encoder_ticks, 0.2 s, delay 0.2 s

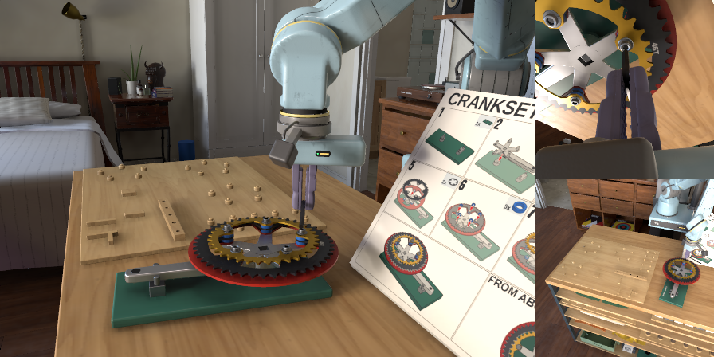R joints -48 51 -43 95 25 60 89, 573 194 955, -1 -1 -100, -89 45 0, 4. Torso joints 580. Base. Camera 822 714 1156, -34 -89 -29, -93 35 1
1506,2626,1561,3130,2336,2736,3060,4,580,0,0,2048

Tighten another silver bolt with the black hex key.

1584,2575,1707,3139,2214,2660,2672,0,580,0,0,2048
